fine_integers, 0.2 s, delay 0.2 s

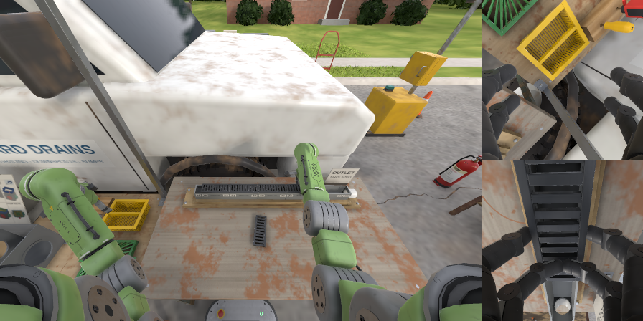R 616 -328 947, -1 -21 -98, 100 0 -1, 50, tips 18 -37 147, 18 29 147, -18 6 140, -18 -6 140. L 441 568 1093, 31 33 -89, 57 68 45, 96, tips 18 57 147, 18 -55 147, -18 -56 147, -18 57 147. Base. Head 0 45. Camera 116 1 1650, 71 0 -71, 0 -100 0
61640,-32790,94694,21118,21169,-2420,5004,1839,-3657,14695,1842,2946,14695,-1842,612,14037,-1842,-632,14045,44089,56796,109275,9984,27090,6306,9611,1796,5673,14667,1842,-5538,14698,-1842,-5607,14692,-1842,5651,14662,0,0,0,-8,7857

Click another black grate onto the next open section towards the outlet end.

61509,-32790,94577,21142,21187,-2411,5355,1840,-3868,14722,1842,3196,14742,-1842,814,14041,-1842,-769,14143,43992,56812,109314,9974,27082,6307,9634,1794,5666,14671,1842,-5572,14712,-1842,-5680,14669,-1842,5643,14670,-28,6,3,12,7851
